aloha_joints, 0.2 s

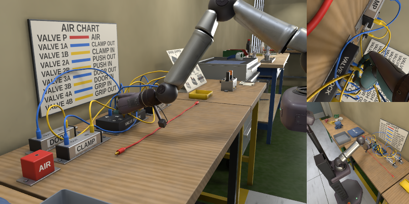R joints 2 61 24 92 22 -48 -114, 732 91 74, 72 -60 -34, 61 78 -10, 2, tips 19 34 106, 19 57 108, 7 45 63, -10 43 56, -22 42 51. Torso joints 723. Base. Camera 126 967 366, 45 -86 -24, -89 -46 -2
[0.034, 1.067, 0.411, 1.602, 0.382, -0.840, -1.987, 0.02, 0.019, 0.034, 0.106, 0.019, 0.057, 0.108, 0.007, 0.045, 0.063, -0.010, 0.043, 0.056, -0.022, 0.042, 0.051, 0.723, 0.000, 0.000, 0.000]

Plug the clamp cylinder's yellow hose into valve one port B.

[0.032, 1.077, 0.409, 1.599, 0.376, -0.844, -1.983, 0.00, 0.020, 0.049, 0.099, 0.021, 0.041, 0.097, 0.007, 0.045, 0.063, -0.010, 0.043, 0.056, -0.021, 0.041, 0.051, 0.723, 0.000, 0.000, 0.000]
